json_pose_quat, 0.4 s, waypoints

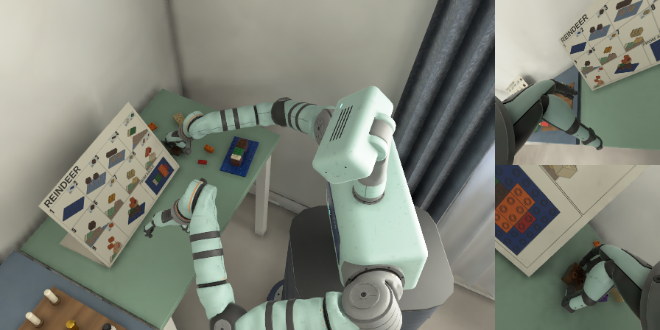R 547 -496 6, 1 0 -100, 88 -47 0, 28, tips 13 11 90, 13 67 91, 5 36 62. L 518 -56 229, 0 0 -100, -100 0 0, 81, tips 13 10 103, 18 -89 104, 3 -89 105. Base. Camera 335 513 1303, -3 -58 -81, -100 5 0
{"right": {"position": [0.547, -0.496, 0.006], "rotation": [0.000, 0.857, 0.515, 0.003], "gripper": 0.028, "thumb": [0.013, 0.011, 0.090], "index": [0.013, 0.067, 0.091], "middle": [0.005, 0.036, 0.062]}, "left": {"position": [0.518, -0.056, 0.229], "rotation": [0.000, -0.707, 0.707, 0.001], "gripper": 0.081, "thumb": [0.013, 0.010, 0.103], "index": [0.018, -0.089, 0.104], "middle": [0.003, -0.089, 0.105]}, "base": [0.000, 0.000, 0.000]}

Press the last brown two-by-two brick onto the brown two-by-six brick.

{"right": {"position": [0.546, -0.496, 0.004], "rotation": [0.001, 0.857, 0.515, 0.003], "gripper": 0.024, "thumb": [0.013, 0.015, 0.090], "index": [0.014, 0.063, 0.091], "middle": [0.005, 0.037, 0.062]}}
